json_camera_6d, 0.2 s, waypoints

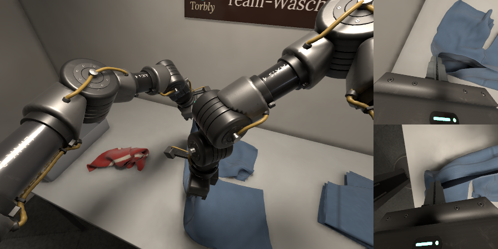R 20 191 518, -13 71 69, 15 -68 72, 2. L 51 -35 771, 42 44 80, -4 89 -46, 2. Base. Head 0 42. Camera 706, 0 -74 -67
{"right": {"position": [0.020, 0.191, 0.518], "rotation": [-0.980, -0.200, 0.013, 0.148, -0.679, 0.719], "gripper": 0.002}, "left": {"position": [0.051, -0.035, 0.771], "rotation": [0.909, -0.164, -0.383, -0.036, 0.885, -0.464], "gripper": 0.002}, "base": [0.000, 0.000, 0.000], "head": [0.000, 0.735]}

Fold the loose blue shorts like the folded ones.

{"right": {"position": [0.020, 0.191, 0.518], "rotation": [-0.980, -0.199, 0.012, 0.147, -0.680, 0.719], "gripper": 0.000}, "left": {"position": [0.051, -0.035, 0.770], "rotation": [0.909, -0.164, -0.384, -0.037, 0.885, -0.464], "gripper": 0.001}, "base": [0.000, 0.000, 0.000], "head": [-0.022, 0.756]}
